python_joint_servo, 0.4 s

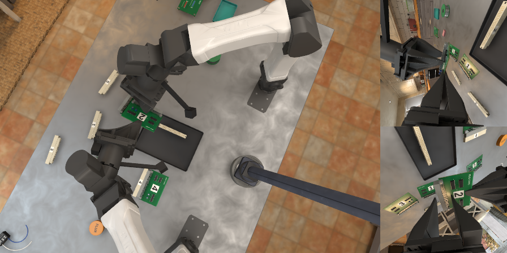R joints 37 5 101 42 82 40, 344 -24 137, 33 42 -84, -5 90 43, 33. L joints 21 -4 132 -3 46 53, 341 35 149, 30 -87 -40, 6 44 -90, 1. Camera 164 73 866, 7 -14 -99, -88 -47 0
right.servo_j([0.638, 0.093, 1.758, 0.740, 1.426, 0.704])
right.gripper.move(0.033)
left.servo_j([0.373, -0.077, 2.301, -0.060, 0.798, 0.927])
left.gripper.move(0.001)

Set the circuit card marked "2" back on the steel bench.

right.servo_j([0.639, 0.093, 1.761, 0.738, 1.427, 0.703])
right.gripper.move(0.015)
left.gripper.move(0.000)
